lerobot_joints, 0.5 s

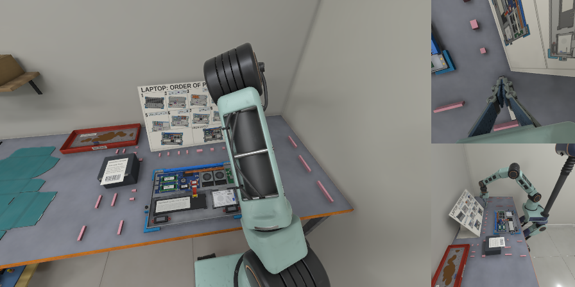R joints -15 43 -36 86 27 60 -117, 581 -86 835, 0 0 -100, 100 0 0, 0. Torso joints 243. Base. Camera 1 123 1384, 71 -10 -69, -14 -99 0
{"j1.pos": -14.7, "j2.pos": 42.7, "j3.pos": -35.6, "j4.pos": 86.1, "j5.pos": 26.9, "j6.pos": 59.8, "j7.pos": -117.4, "grip.pos": 0, "t1.pos": 243.4, "forward.pos": 0.0, "left.pos": 0.0, "turn_left.pos": 0.0}

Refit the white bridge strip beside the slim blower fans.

{"j1.pos": -21.8, "j2.pos": 35.5, "j3.pos": -38.6, "j4.pos": 92.3, "j5.pos": 24.3, "j6.pos": 60.7, "j7.pos": -113.7, "grip.pos": 0, "t1.pos": 243.7, "forward.pos": 0.0, "left.pos": 0.1, "turn_left.pos": 0.0}
